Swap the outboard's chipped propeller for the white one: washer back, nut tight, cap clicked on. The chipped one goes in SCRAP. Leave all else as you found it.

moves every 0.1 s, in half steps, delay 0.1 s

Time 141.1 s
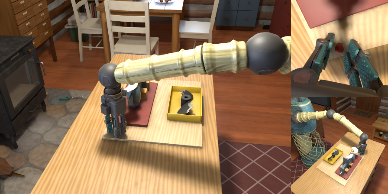C533 R471673466500600500573500431032e583585435

R500506500
R500502500500500500468
hold
hold
hold
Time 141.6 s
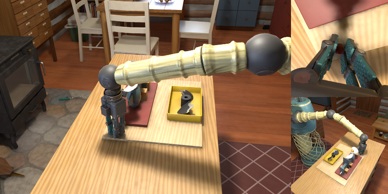C533 R471673466500600500573500431015e583585435

hold
hold
R502488498
R502470498
R500442498
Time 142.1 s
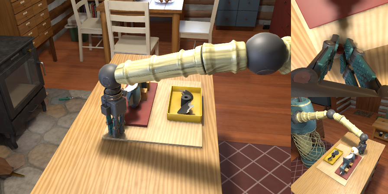C533 R471671466500600500573500431015e583585435

R500418500
R500404500
R500398500e513452505
R500396500e511458506
R502400500e512458509
